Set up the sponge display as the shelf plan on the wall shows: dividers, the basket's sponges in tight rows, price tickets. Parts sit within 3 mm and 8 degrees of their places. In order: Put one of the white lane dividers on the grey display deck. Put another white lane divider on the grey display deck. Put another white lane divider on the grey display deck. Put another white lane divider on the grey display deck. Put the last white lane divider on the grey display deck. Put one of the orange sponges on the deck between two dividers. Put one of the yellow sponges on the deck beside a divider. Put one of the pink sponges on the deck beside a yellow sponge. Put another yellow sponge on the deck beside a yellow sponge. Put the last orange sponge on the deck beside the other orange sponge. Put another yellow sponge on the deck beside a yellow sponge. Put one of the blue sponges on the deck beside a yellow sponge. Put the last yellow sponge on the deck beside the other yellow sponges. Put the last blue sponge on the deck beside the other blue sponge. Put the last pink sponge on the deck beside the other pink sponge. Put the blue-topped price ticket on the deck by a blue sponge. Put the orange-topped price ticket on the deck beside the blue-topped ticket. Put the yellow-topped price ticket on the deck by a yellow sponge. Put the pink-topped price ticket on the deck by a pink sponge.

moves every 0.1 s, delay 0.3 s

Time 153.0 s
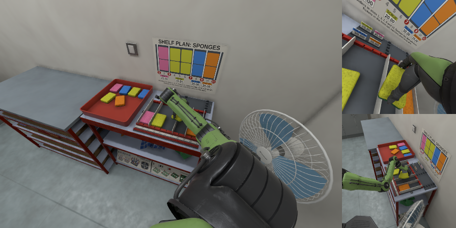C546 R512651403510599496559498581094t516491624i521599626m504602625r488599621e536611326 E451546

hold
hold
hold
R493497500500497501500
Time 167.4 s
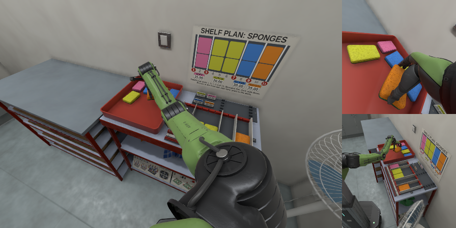C546 R467627425508600501489500599096t515491624i521602625m504602625r487598621e504592336 E451546

R501499499 B434505424
B436505426
R500499499500501500500 B441504431
B447503441
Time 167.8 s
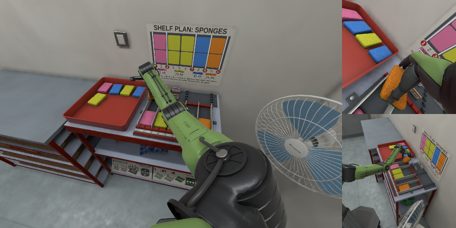C546 R467627425507600501489500599096t515491624i521602625m504602625r487598621e502592337 E451546

R497501500500500500500 B456502451
R497501500 B467502463
B480501476
R497501501
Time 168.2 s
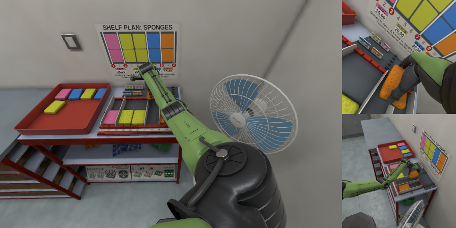C546 R466627425507600501490500600096t515491624i521602625m504602625r487598621e506592336 E451546

R496502501
hold
R500500499
hold
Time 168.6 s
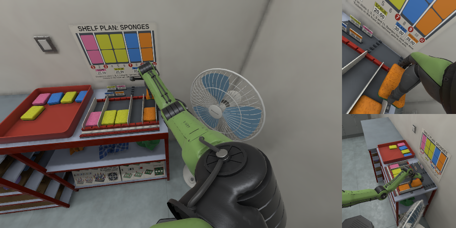C546 R465626425506600501490499599096t515491624i521602625m504602625r487598621e501592338 E451546

hold
hold
hold
hold
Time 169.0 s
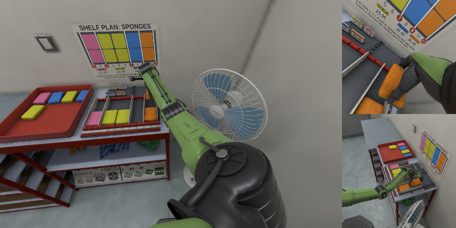C546 R466627425507600501490500599096t515491624i521602625m504602625r487598621e502592337 E451546

hold
R496502500499500501500
R491505501497500502500
R488509501497500502500
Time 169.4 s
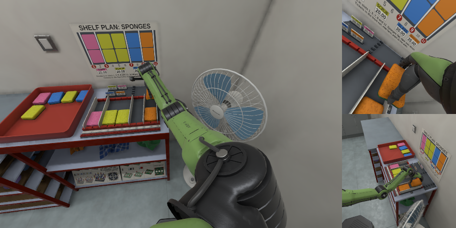C546 R466627425507600501490500599096t515491624i521602625m504602625r487598621e502592337 E451546

R489513501497500502500
R494517500
R499519500500500501500
R500522500
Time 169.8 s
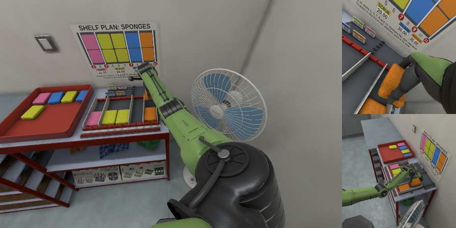C546 R463629425505600498490503599096t515491624i521602625m504602625r487598621e499590338 E451546

R500524500500500501500
R500522500
R501518500
R501513500
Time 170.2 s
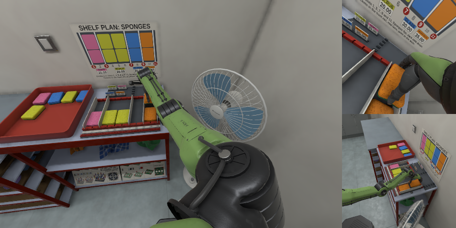C546 R461637425503600497490504599096t515491624i521602625m504602625r487598621e498589337 E451546

R500509500t500502500
Rt500499499i500502499m500502499r500503500
R500501499500500500500t500494497i500507497m500508498r500510498
Rt499491496i500511495m500510497r500514497
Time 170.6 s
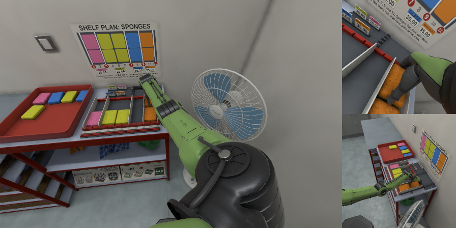C546 R462645425502600496490504599096t515491624i521602625m504602625r487598621e497590337 E451546

Rt499492496i500513494m500509497r500512497
R500500500i500512493
Ri500508496r500502499
Ri500504497
